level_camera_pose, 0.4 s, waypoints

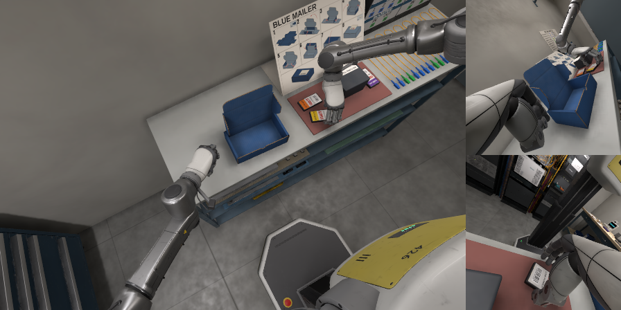R 328 871 514, 0 100 -1, 11 -1 -99, 63, tips 13 13 134, 24 95 135, 6 89 135, -11 89 131. L -112 785 299, 17 88 44, -31 47 -83, 0, tips 22 -48 87, 19 -51 134, 7 -47 81, -11 -43 71. Base. Camera 1786, -6 93 36, 100 7 0
R582718378500600499511499401063t500500500i500500500m500500500r500500500 L472696325517588544469547417000t500500500i500500500m500500500r500500500 B500500500

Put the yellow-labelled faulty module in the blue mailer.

R582720378500600500511500401032t501508500i500487500m500491500r500490500 L472696325517588544469547418000i500499500
